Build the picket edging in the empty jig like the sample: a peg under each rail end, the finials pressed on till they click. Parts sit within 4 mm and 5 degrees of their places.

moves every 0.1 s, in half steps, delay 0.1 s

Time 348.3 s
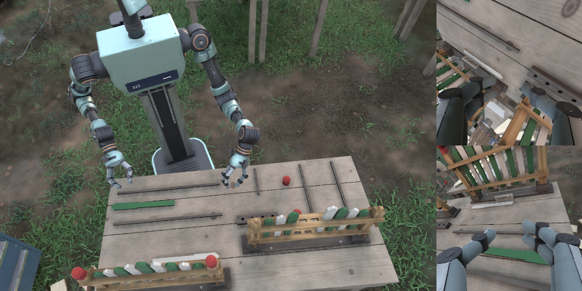C555 R376780399536548420407525473038t500472645i512527646m488526646e310750512 L495784397469579447587545517037t500527645i512473646m488473646e489763500

L488502522502532464500
L492500517503526473500
L495500512502518480500
L497498506502510489500
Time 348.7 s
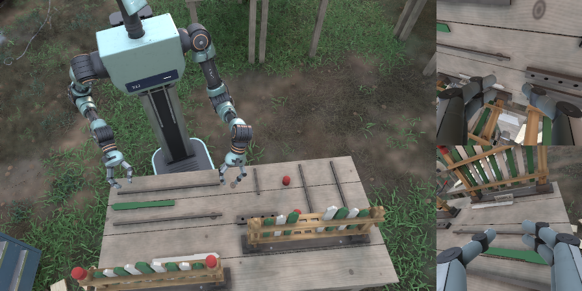C555 R376780399536548420407525473038t500472645i512527646m488526646e310750512 L494785401477585453597525500037t500527645i512473646m488473646e484764498

L499498504501504496500
hold
hold
hold
B502502497
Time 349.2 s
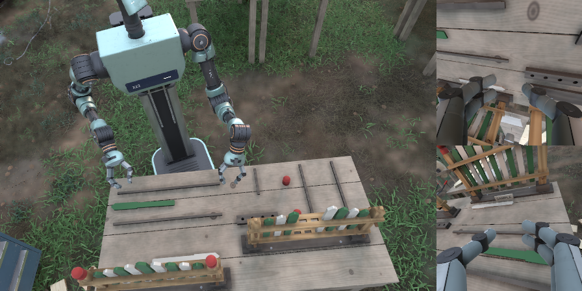C555 R376780399536548420407525473038t500472645i512527646m488526646e310750512 L494785401478586454597524498037t500527645i512473646m488473646e483764498

B507507486
B516514471
B525522457
B533528444
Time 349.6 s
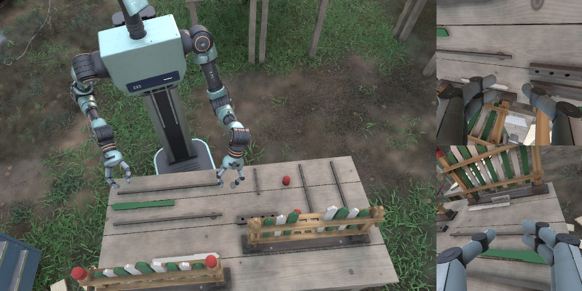C555 R373780399531548418405525479038t500472645i512527646m488526646e317750515 L491784391475586455597523491037t500527645i512473646m488473646e488764488

B538532435
B542535427
B543536426
B543535425
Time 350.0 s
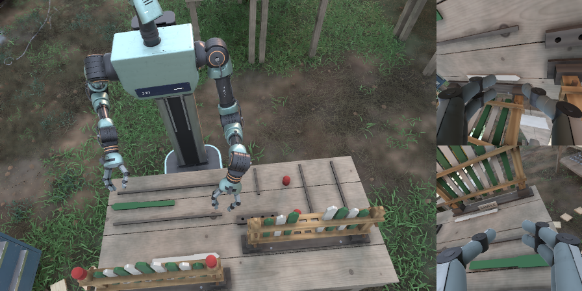C555 R369780395513548413403525499038t500472645i512527646m488526646e336750521 L483785364466586462593524471037t500527645i512473646m488473646e499764460

B541533429
B536530436
B531526446
L497496506 B524521457
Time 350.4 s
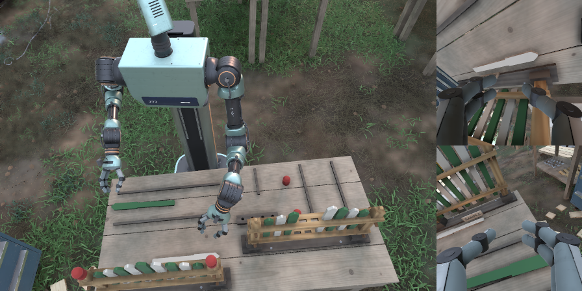C555 R364780392497549413405525517038t500472645i512527646m488526646e355750522 L469785340460586469586524455037t500527645i512473646m488473646e503764432

B515514472
B506506487
hold
hold
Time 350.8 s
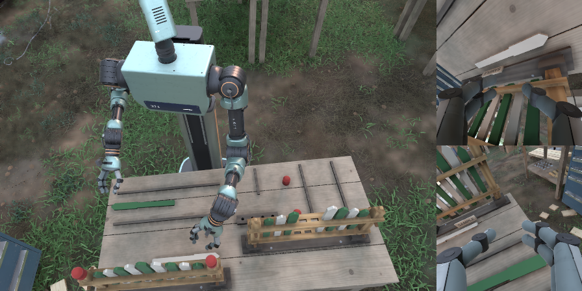C555 R362780392492548413406525522038t500472645i512527646m488526646e360750523 L465785335458586471583524450037t500527645i512473646m488473646e503764425

hold
hold
hold
hold
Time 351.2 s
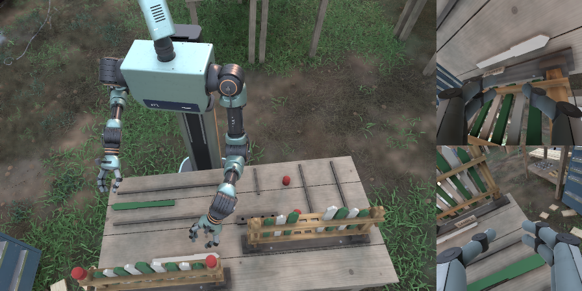C555 R361780392492548413406525522038t500472645i512527646m488526646e360750522 L464785335458586471583524450037t500527645i512473646m488473646e503764425

hold
hold
hold
hold
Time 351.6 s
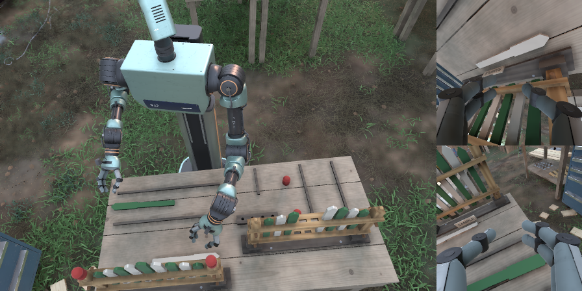C555 R362780392492548413406525522038t500472645i512527646m488526646e360750522 L464785335458586471583524450037t500527645i512473646m488473646e503764425

L503504503500506497500t500505500i500495500m500495500
L503512506500514492500
L505528507499524483500
L503544508500534476500
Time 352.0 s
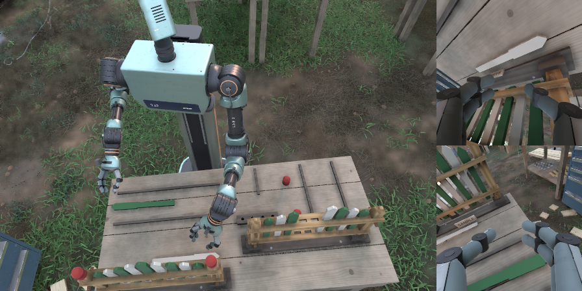C555 R362780392492548413406525522038t500472645i512527646m488526646e360750522 L465788336461588474580518443046t500532645i512469646m488469646e502764424

L505562507501546469500
L506572505501554463500
L508568500504560460500
L510556492505564462500
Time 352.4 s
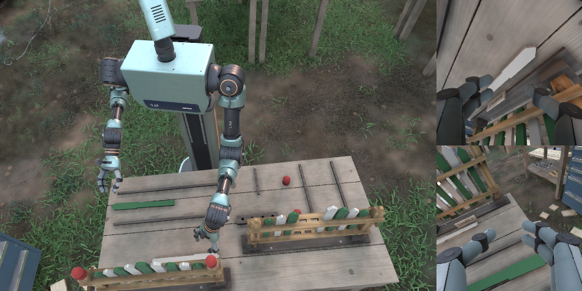C555 R362780392492548413406525522038t500472645i512527646m488526646e360750522 L467803337477597488555502417047t500532645i512468646m488468646e494762421

L512540484507562466500
L515530481508558470500
L513518480507546477500
L515516481506536481500
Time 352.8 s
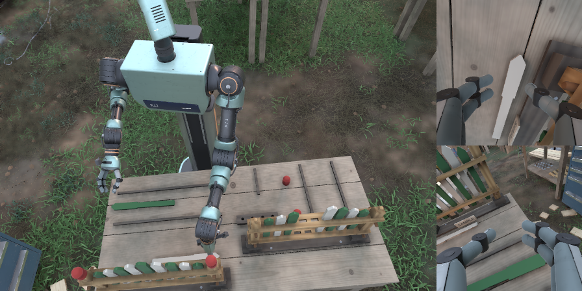C555 R361780392492548413406525522038t500472645i512527646m488526646e360750522 L469810333496600499518500402047t500532645i512468646m488468646e488756411

L509516487502522489500
L505516494501512496500
L503510500
Lt500501501
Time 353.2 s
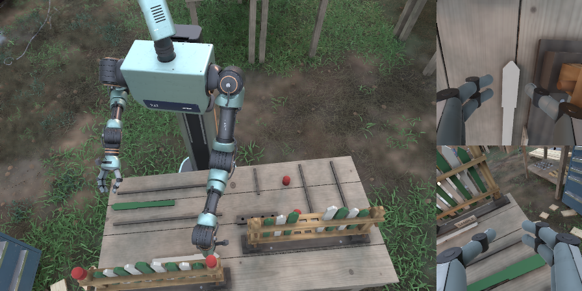C555 R362780392492548413406525522038t500472645i512527646m488526646e360750522 L471813331501600501506501400046t500532645i512468646m488468646e487754408

hold
L501498499
Lt500499500
L500504503t500496499i500503500m500503500
L500510506500498500500t500492498i500506499m500506499
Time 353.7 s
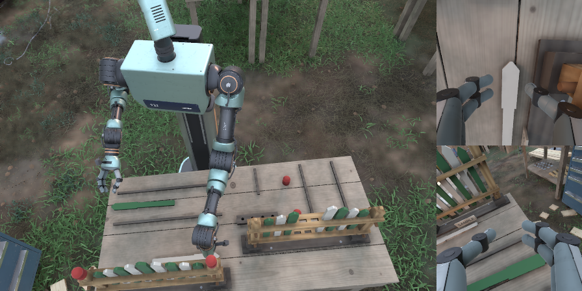C555 R361780392492548413406525522038t500472645i512527646m488526646e360750522 L471814331501600501506500400046t500532646i512468646m488468646e487754409

L500520508t500501500i500501500m500501500
L499524507t500503500
L500528503t500504501
L501528499
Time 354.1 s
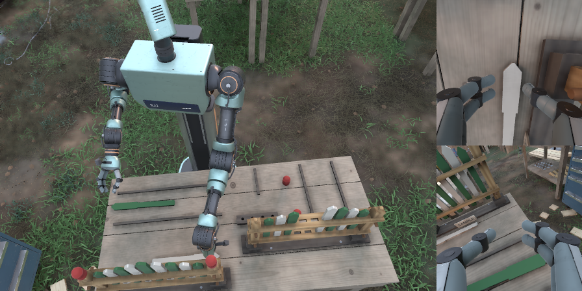C555 R362780392492548413406525522038t500472645i512527646m488526646e360750522 L471817332502600501507501400041t500530645i512471646m488471646e487755409

L503528497
L501526499
L501520501
L501514501
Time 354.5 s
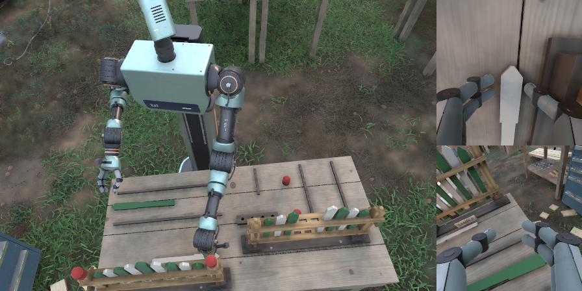C555 R362780392492548413406525522038t500472645i512527646m488526646e360750522 L471824331502600501507501400044t500531646i512470646m488470646e487754408

hold
L500504503
L500504503501500499500
hold
